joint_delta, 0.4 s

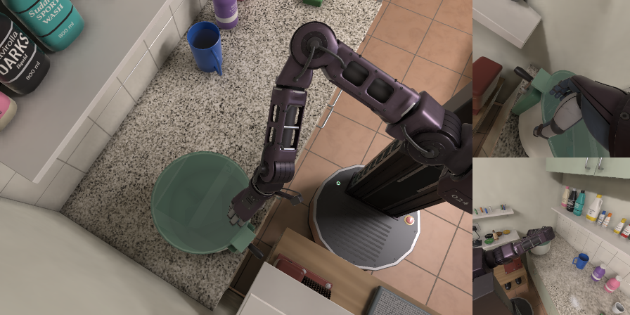R joints 26 110 -52 123 55 -36 63, 362 -430 193, -2 0 -100, 95 -31 -2, 66, tips 13 0 104, 17 78 105, 3 79 104, -11 79 102, -23 78 91. Torso joints 788. Camera 462 -353 1111, -22 -19 -96, -50 86 -6

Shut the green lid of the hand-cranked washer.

R490519533501571486455501t500500500i501501500m500500501r500500500l499502499 T499
